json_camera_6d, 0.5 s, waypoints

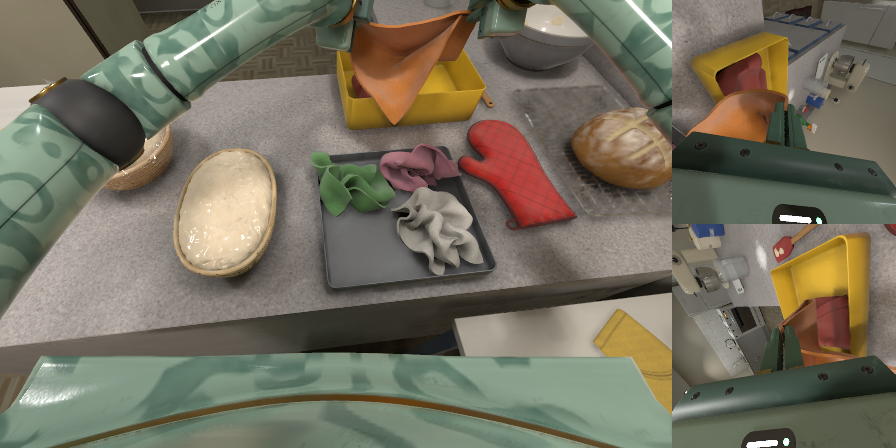R 246 -374 503, -1 -37 93, 2 93 37, 5. L 29 -354 492, 24 -41 88, 15 -88 -45, 3. Base. Head 0 60. Camera 497, 0 -50 -87
{"right": {"position": [0.246, -0.374, 0.503], "rotation": [1.000, -0.022, 0.007, 0.018, 0.928, 0.372], "gripper": 0.005}, "left": {"position": [0.029, -0.354, 0.492], "rotation": [-0.958, -0.245, 0.148, 0.155, -0.878, -0.452], "gripper": 0.003}, "base": [0.000, 0.000, 0.000], "head": [0.002, 1.049]}

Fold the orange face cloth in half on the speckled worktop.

{"right": {"position": [0.261, -0.419, 0.555], "rotation": [1.000, -0.021, 0.006, 0.016, 0.876, 0.483], "gripper": 0.000}, "left": {"position": [0.044, -0.395, 0.543], "rotation": [-0.954, -0.261, 0.151, 0.129, -0.806, -0.578], "gripper": 0.000}, "base": [0.000, 0.000, 0.000], "head": [0.001, 1.048]}
